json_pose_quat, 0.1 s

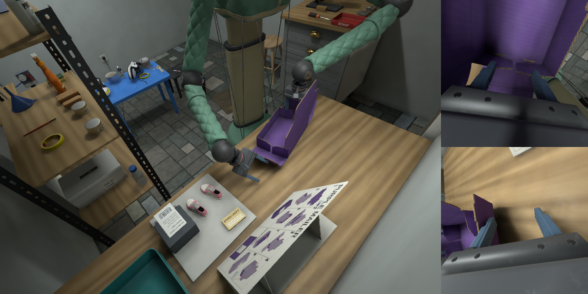R 769 -418 48, 31 64 -70, 44 -75 -49, 76. L 557 -95 82, 3 -7 -100, -87 -49 1, 71. Base. Camera 1234 -705 860, -63 18 -76, 41 90 -13
{"right": {"position": [0.769, -0.418, 0.048], "rotation": [0.311, -0.909, -0.163, -0.225], "gripper": 0.076}, "left": {"position": [0.557, -0.095, 0.082], "rotation": [0.021, 0.863, -0.504, 0.030], "gripper": 0.071}, "base": [0.000, 0.000, 0.000]}

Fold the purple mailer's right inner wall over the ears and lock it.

{"right": {"position": [0.759, -0.401, 0.054], "rotation": [0.390, -0.891, -0.131, -0.191]}, "left": {"position": [0.553, -0.096, 0.069], "rotation": [0.019, 0.864, -0.503, 0.029], "gripper": 0.072}}
